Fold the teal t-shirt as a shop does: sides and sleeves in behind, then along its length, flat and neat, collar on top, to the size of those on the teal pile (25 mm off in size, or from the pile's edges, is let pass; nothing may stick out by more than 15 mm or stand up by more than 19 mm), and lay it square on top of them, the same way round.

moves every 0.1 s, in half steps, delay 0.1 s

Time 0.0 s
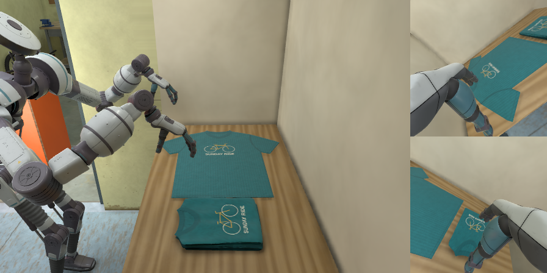C529 R464669525500600501599500488119t521486652i530630654m506630655e360656452 L430679683501600500401501512119t521513652i530370654m506370654e326698725

hold
B504499502
B513497507
B525494515
B537492522
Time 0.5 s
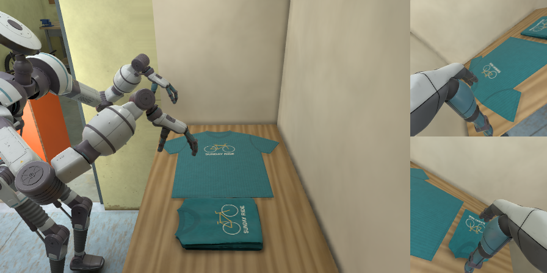C529 R469668528501600501600499490119t521486652i530630654m506630655e368656452 L432678685501600500401501510119t521513652i530370654m506370654e328698725

B547490528
B555488532
B560487535
B562487536
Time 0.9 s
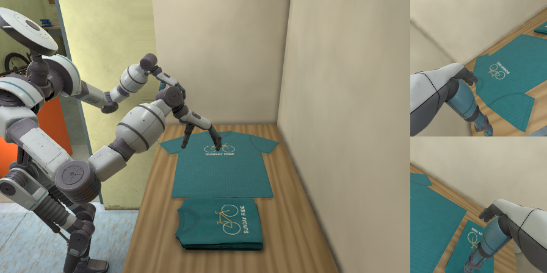C529 R498669539500600501600500500119t521486652i530630654m506630655e403656454 L445679692501600500400501501119t521513652i530370654m506370654e337698722

B561487536
B557488534
B551489531
B543491526
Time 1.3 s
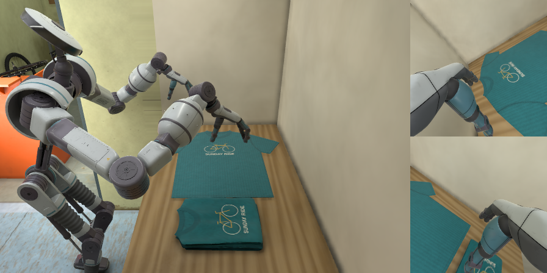C529 R527670555500600501599500510119t521486652i530630654m506630655e440656461 L459679702501600500400501490119t521513652i530370654m506370654e347698720

B532493519
B520496512
hold
hold
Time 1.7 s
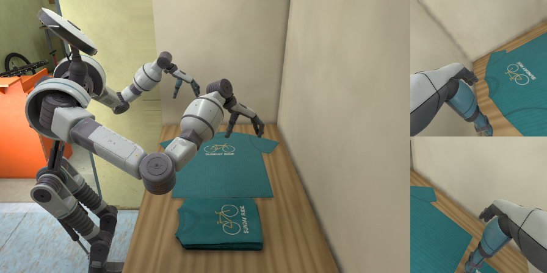C529 R538670563499600501599501514119t521486652i530630654m506630655e455656465 L464679707500600500401500486119t521513652i530370654m506370654e351698720

hold
hold
hold
hold
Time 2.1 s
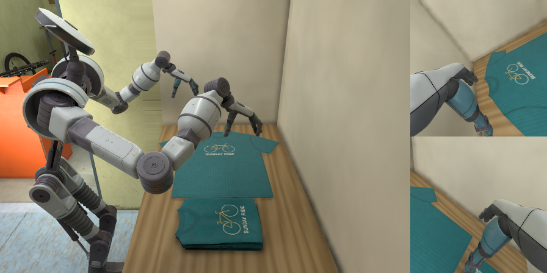C529 R536669562500600501599500514119t521486652i530630654m506630655e454656465 L462678706501600500401501486119t521513652i530370654m506370654e351698720

hold
hold
hold
hold
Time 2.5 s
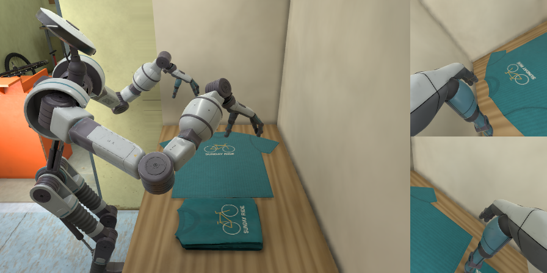C529 R536669563500600501599500514119t521486652i530630654m506630655e454656465 L462678706501600500401501486119t521513652i530370654m506370654e351698720

E498500
E482502
E458506
E436509
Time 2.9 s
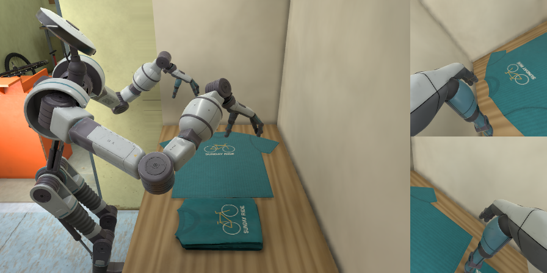C529 R537670563500600501599500514119t521486652i530630654m506630655e454656465 L463679706501600500401501486119t521513652i530370654m506370654e351698720

E433509
E452507
hold
hold
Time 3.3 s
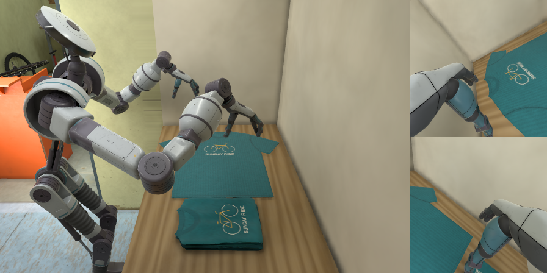C529 R536669563500600501599500514119t521486652i530630654m506630655e454656465 L463679706501600500401501486119t521513652i530370654m506370654e351698720

hold
hold
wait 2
R505512497t500501500i500499500m500499500 L522504499t500499500i500501500m500501500
R509524493500502500500t500504501i500498501 L547508499500502500500t500496501i500503501
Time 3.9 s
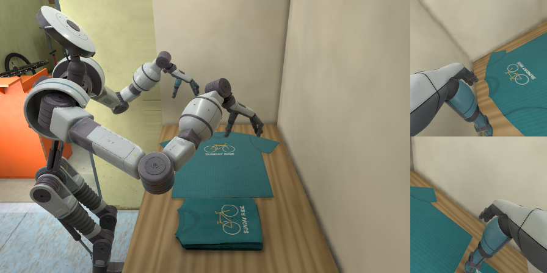C529 R536669563500600501599500514119t521486652i530630654m506630655e454656465 L463679706501600500401501486119t521514652i530370654m506370654e352697720

R513536492500504500500t500501500i500499500 L563512499t500499500i500501500
R513538492t500503501i500497501m500496500 L569514500500502500500t500495501i500504501m500501500
R514542490500504500500t500506501i500495501m500499500 L573518498500504500500t500498501i500502501m500504500
R514544488t500512503i500493502m500497501 L577520499500504498500t500496501i500503500m500502500
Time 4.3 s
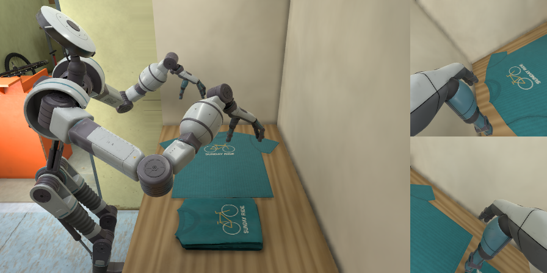C529 R539677561500600501599500512118t521489653i530627654m506628654e453659464 L477681706500600500401500488117t522510653i530374654m506371654e363695720

R514550490500504500500t500503500i500497500m500498500 L581526499500504498500i500503500m500504500
R514552490500504500500t500501500i500497500m500495500 L585532498500504498500t500496501i500501500m500501500
R516556488500504500500t500499499 L587538498500504498500t500487502i500507502m500505501
R516558488500504498500t500502500i500497500m500495500 L587540500500504498500t500498500i500503500m500502500
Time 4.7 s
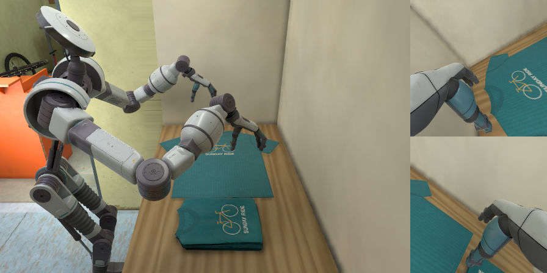C529 R542688558499600500600501509107t522495654i530621655m506624655e451663463 L495687706499600500400499491110t522506654i530376655m506375654e376695715

R514560490500506498500t500503500m500495500 L585546500502504498500t500499499m500505500
R512562490500506500500t500503500i500497500m500495500e490530503 L585550498502504498500t500503498m500504499
R512562490500504500500t500503500m500495500e489532505 L581554497500504498500t500499499i500502499m500505500
R513562492500504500500i500496500m500495500 L579556499501504496500t500496500i500504500m500505500
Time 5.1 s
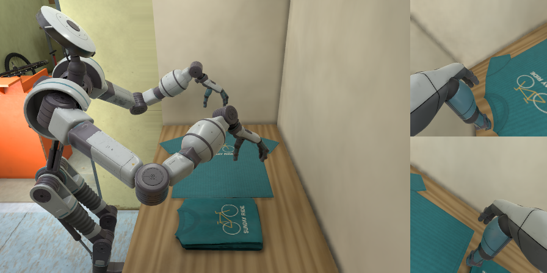C529 R545702556500600500600500505099t522499654i530617655m506619655e449669464 L513698706499600500400499494102t522502653i530380655m506380654e389695709

R511562493500506498500t500503500i500498500m500495500 L575558501501504496500t500495500i500504500m500505500
R507564493500506498500t500504499i500497499m500495500 L569560500500504498500t500495500i500505500m500505500
R507562493t500502499m500495500 L563560499502504498500t500496500m500505500
R507560495500502500500t500503500i500497500m500495500 L559560498502504498500t499496500i500505500m500505500
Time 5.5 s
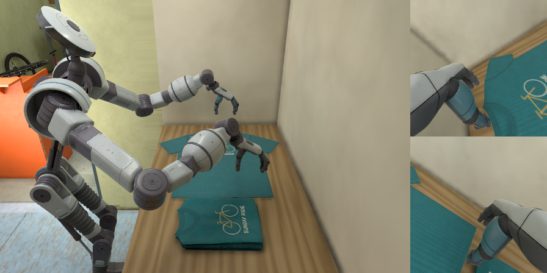C529 R547715554500600500600500501090t522503653i530614655m506612655e447674464 L529710706499600499400499498090t522497653i530386655m506386654e399695702

R505560497t500505500i500495500m500496500 L554560502500504498500t499496500i500505500m500505500
R505556495i500494500m500496500 L548560501t500493500i500505500m500502500
R505550497i500496500 L540562500t501483500i500511500m500505500
R503548496t500504500i500498500m500498500 L536562499t500499500i500502500m500502500
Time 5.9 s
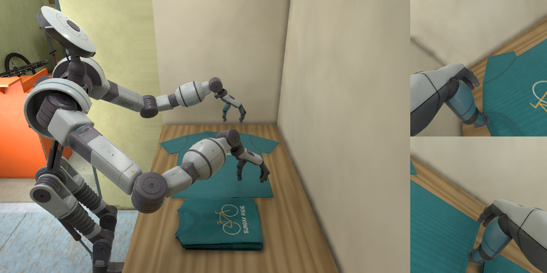C529 R549728553499600500600501501080t522508653i530608655m506607655e445678465 L541723705499600499400499500079t521491653i530392655m506391654e406695696

R503544496t500512500i500493500m500495499 L530560500t500501500i500501500
R502540498t499502500i500498500m500499500 L526560500m500502500
R502538500t500503500i500497500m500499500 L520556501
R502530500t500495500i500502500m500502500 L518544501
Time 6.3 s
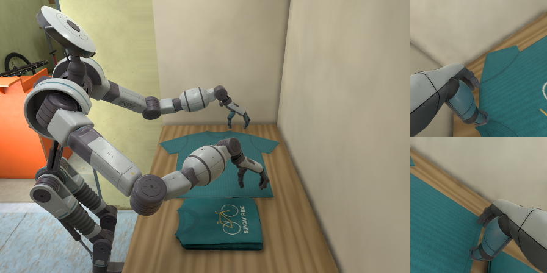C529 R549738553500600500600500501069t522514653i530604655m506604654e444681467 L547736705499600499400499500075t521489653i530395655m506394654e411695691

R500516498t500497500 L510524501
L502508500
hold
hold
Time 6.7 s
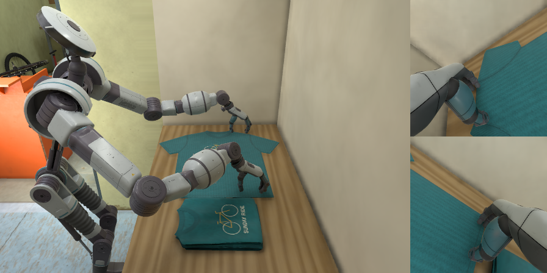C529 R549741553500600500600500501074t521511653i530605655m506606654e443682467 L549741706500600500400500500074t521489653i530395655m506395654e412695690

R500504502 L500504498
R502510500e495510505 L500508498
R500512500 L501512496
R500512500 L501512496
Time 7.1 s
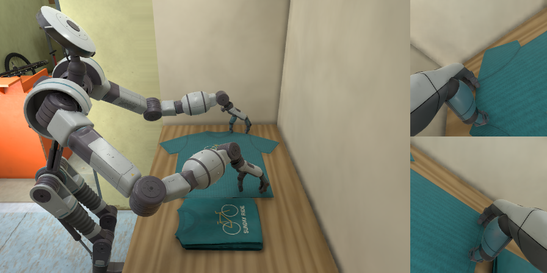C529 R550742553500600500600500501074t521511653i530605655m506606654e443683467 L549742705500600500400500500074t521489653i530395655m506395654e412696689

R500514500 L501514496
R500514500 L501512496
R500510500 L501510496
R500510500 L499512496m500499500
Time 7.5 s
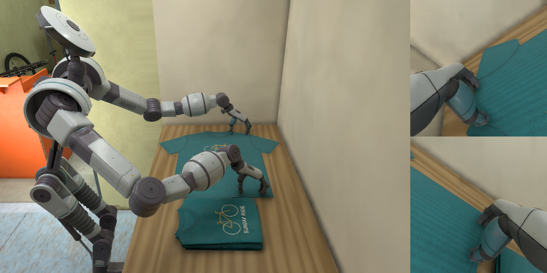C529 R549745553500600500600500501074t521511653i530605655m506606654e442684468 L549744705500600500400500500074t521490653i530395655m506395654e412696688

L498512498
hold
Lm500499501
Rm500499501
Lt502500500
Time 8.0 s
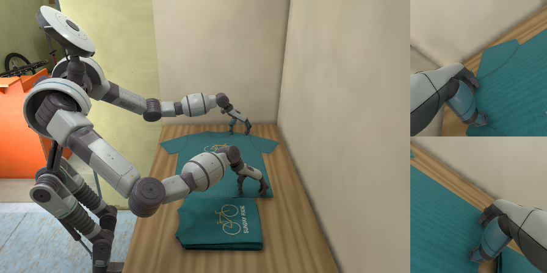C529 R549745553500600500600500501074t521511653i530606655m506606655e442684468 L549744704500600500400500500074t521489653i530395655m506395654e412696688

L500508500
R502506500t500502500i500498500m500498500 L500504500t502498500i500502500m500501501
Rt500504500 Lt501496500m500501500
Rt501514500i500492500m500496500 Lt501486500i500509500m500505500
Rt501523498i500486499m500492499 Lt501477498i500514499m500508499
Rt502528496i500482498m500490498 Lt501473496i500518498m500510498
Rt501524495i500483497m500488498 Lt501478496i500515498m500511498
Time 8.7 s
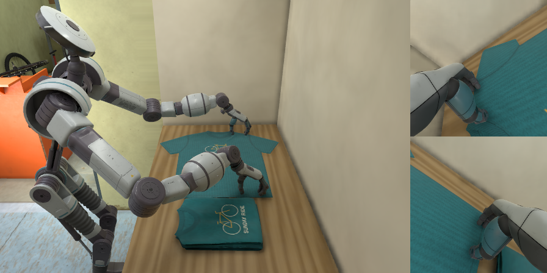C529 R549745553500600500600500501052t522525653i530596654m506600654e442684468 L549744704500600500400500500051t522475653i530405654m506401654e411697688

Rt500512498i500490499m500490500 Lt500489498m500508499
R500502498t499500501 Lt500501500i500502500m500504500
Rt499495502i500500501m500496501 Lt499513503i500493502m500497502
Rt499494502i500500501m500497501 Lt499519503i500489502m500494502
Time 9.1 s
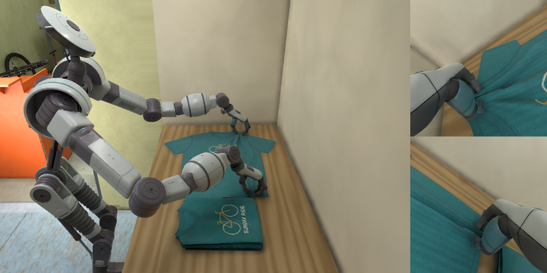C529 R549745553500600500600500501026t523540651i530584653m506589653e442684468 L549744704500600500400500500028t523461650i530415653m506410653e411697688

Lt499518503i500489502
Rt499496501i500500501 Lt499515501i500491500m500496500
Rm500499500 Lt499511500i500494500m500497500
Rt500497501
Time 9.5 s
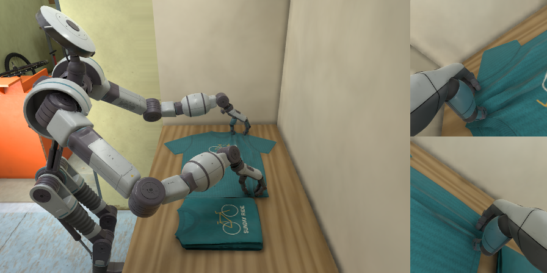C529 R549745553500600500600500501029t522535652i530584654m506586654e442684468 L549744704500600500400500500056t521480653i530404655m506404654e411696688

Ri500501500 Lt500499500i500501500m500501500
Rt500496501i500503501m500501501 Lt500494500m500501500
Rt500492501i500507501m500505501 Lt501482498i500509499m500504499
Rt500490501i500508501m500507501 Lt502473496i500515498m500507499
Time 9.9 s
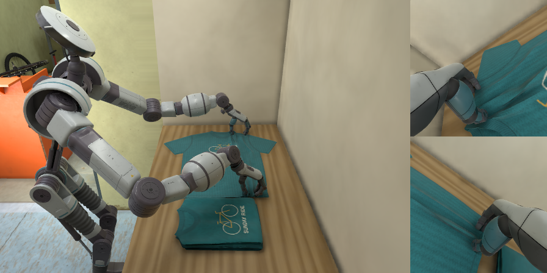C529 R549745553500600500600500501032t522533653i530585654m506586654e442684468 L549744704500600500400500500056t521480653i530403655m506404654e411696688

Rt500491500i500508500m500507500 Lt502470493i500519496m500510498
Rt500492500i500507500m500505500 Lt501482496i500513498m500509499
Rm499504500 Lt500496500i500505500m500506500
Rt500496500i501504500 Lt499506503i500499501
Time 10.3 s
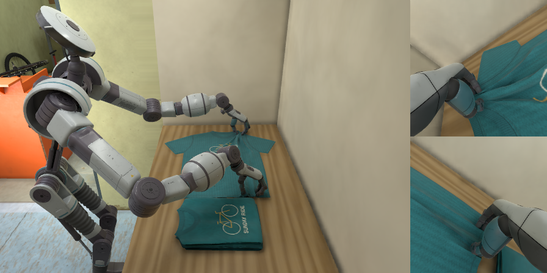C529 R549745553500600500600500501049t522523653i530593655m506593654e442684468 L549744704500600500400500500014t523452648i530421652m506414652e411697688

Rt500502500i501500500m500499500 Lt499507503i500498501m500501501
Rt500505500i500498500m500499500 Lt499509503i500496501m500499501
Rt501516498i500490499m500495499 Lt499513503i500493502m500496501
Rt502526495i499484497m500492498 Lt499515502i500491502m500495501
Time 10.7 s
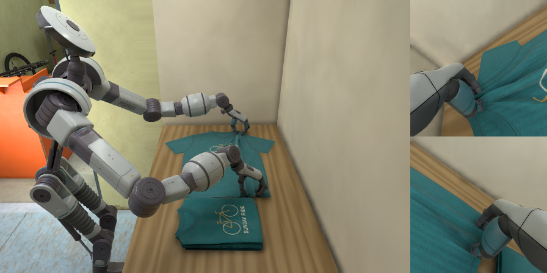C529 R549745553500600500600500501048t522524653i530593654m506593654e442684468 L549744704500600500400500500022t522460651i530419653m506415654e411697688

Rt502527493i500482496m500490498 Lt500514502i500492502
Rt501516496i500489498m500492499 Lt500511501i500493501
Rt499501500i500497500m500496500 L500504500t500508500m500499500
Rt499493503i500502502m500498501 Lt500506500i500496500
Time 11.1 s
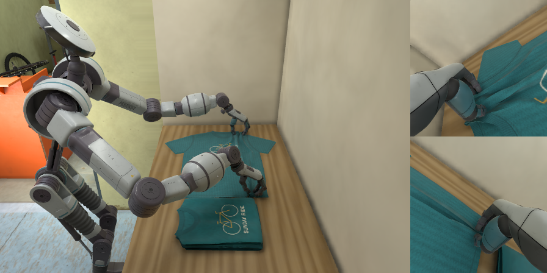C529 R549746553500600500600500501009t524550648i530576651m506583652e442684468 L549744704500600500400500500043t521474653i530410655m506411654e411696688

Rt499492503i500503501m500500501 Lt500499500i500502500m500501500
Rt499492503i500504501m500501501 Lt500495500i500504499
Rt499489503i500507502m500503501 Lt501484498i500510498m500504499
Rt499487502i500508502m500504501 Lt502475494i500516496m500507498
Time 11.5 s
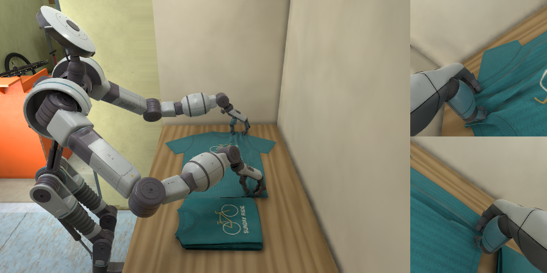C529 R549745553500600500600500501019t522541651i530579653m506583653e442684468 L549744704500600500400500500042t521474653i530412654m506411654e411696688

Rt499488502i500507502m500504502 Lt502474493i500516496m500508497
Rt499490501i500505501m500504501 Lt501485496i500510498m500506499
Rt500492501i500504500 Lt500499501i500502501
Lt499507504i500497502m500500502
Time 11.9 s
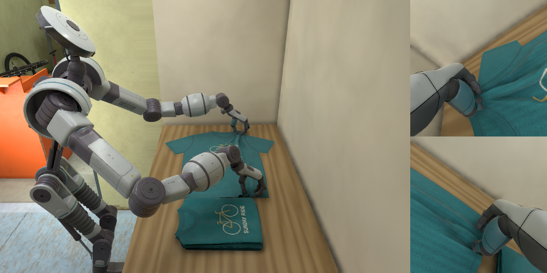C529 R549745553500600500600500501036t521530653i530586655m506587654e442684468 L549744704500600500400500500007t523450648i530427651m506419652e411697688

Lt499508503m500500501
Lt499507502i500498501m500501501
Rt500500501 Lt499505502
Rt500505500i500498500m500499500 Lt500504502i500498501
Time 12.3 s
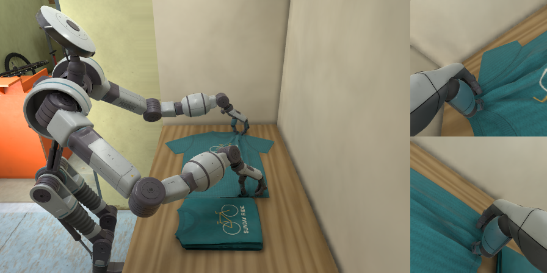C529 R549745553500600500600500501040t521527653i530588654m506588654e442684468 L549744704500600500400500500015t522458651i530424653m506420653e411697688

Rt501510498i500495499m500497499 Lt500504501
Rt501511498i500494499m500496499 Lt500503501
Rt500507498 Lm500500501
Rt500501500i500499500m500499500 Li500499501
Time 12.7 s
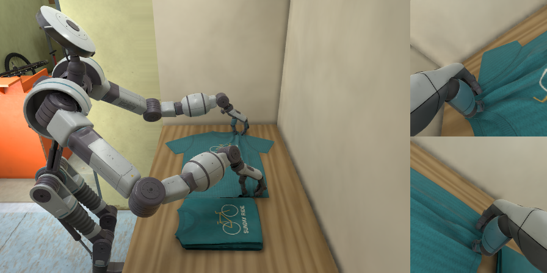C529 R549745553500600500600500501028t522536652i530583654m506585654e442684468 L549744704500600500400500500018t522460652i530423654m506421654e411696688

Rt499498501i500501501 Lt500502501
Rt499497501i500502501
Lm500501500
Lt500501500
Rm500499501
Rt500502500i500498500m500498500
Rt500505499i500496499m500497500 Lt500504500i500497500m500498500
Rt501507499i500494499m500496499 Lt500505500i500495500m500496500
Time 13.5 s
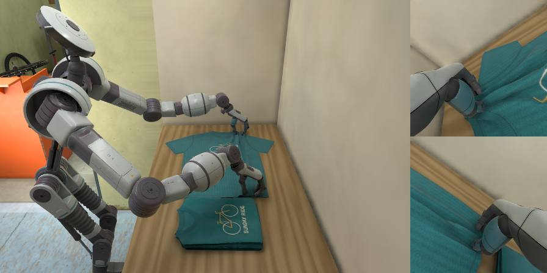C529 R549745553500600500600500501026t522536652i530582654m506583654e442684468 L549744704500600500400500500019t521461653i530423654m506421655e411696688

Ri500496499 Lt500506501i500494500m500496500
Rt500502500i500499500m500499500 Lt500505501
Rt500499501 Lt500503501m500501500
Rt500504499i500497500m500498500 Lt500500501m500501500
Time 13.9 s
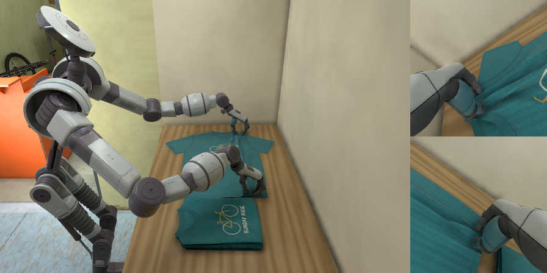C529 R549745553500600500600500501018t522541652i530579653m506580654e442684468 L549744704500600500400500500028t521466653i530417654m506418654e411696688

Rt501511497i500492498m500495499 Lt501491498i500505499m500503499
Rt501512497i500492498m500495499 Lt502482495i500511497m500505498
Rt500508498 Lt502478493i500514496m500507497
Rt501513496i500491498m500494499 Lt502478492i500514496m500508497
Rt501515494i500489496m500493498 Lt501484494i500510497m500506498
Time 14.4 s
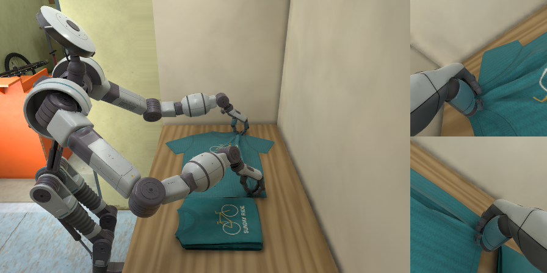C529 R549746553500600500600500501005t523549650i530573652m506576653e442684468 L549744704500600500400500500003t523449649i530427652m506424652e411697688

Rt501517493i500488496m500493498 Lt501485495i499510497m500505499
Rt501518493i500487495m500494498 Lt501485494i499511496m500505499
Ri499486495 Lt501484494i499513496m500506499
Rm501494498 Lt502484493i500514495
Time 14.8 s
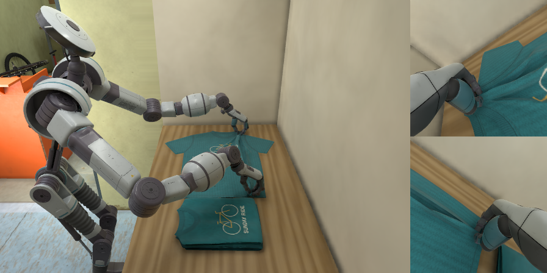C529 R549745553500600500600500501000t523552650i530572653m506571652e442684468 L549744704500600500400500500000t523448649i529427653m506428652e411697688

Rt501519492i499485495 Lt502483493i500515495m501506498
Rt502519492m501494498 Lt502482493i500515495m501506498
Ri500484494m500494498
Rt502520492m500493498 Li500516495m500506498
Ri500484494 Lt501481492m500507498
R498494500 L498494500i499517494
R496482499t502521491i500483494m500493497 L496482501t501480492
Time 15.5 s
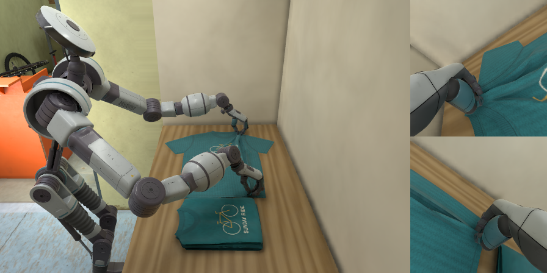C529 R549745553500600500600500501000t523551650i529571653m506570653e442684468 L549744704500600500400500500000t523448650i531428654m506429653e411697689

R494470497 L494472501t501479491i499517493m500507497
R490462499t502522491m500493497 L492464503
R488462498i499483493 L488462502i500518493
R486460498 L484460502
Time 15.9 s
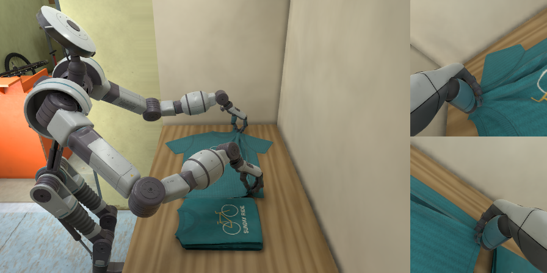C529 R548738552500600500600500500000t523551651i530571654m506569653e442681465 L548737705500600500400500500000t523448650i530428654m505431653e410696691

R482458497t502523490i499482493m501493497 L482458501t502478491
R478454499 L480454501
R476452501 L476452501m501506497
R472448500m500492497 L472450500i498519493m501507498
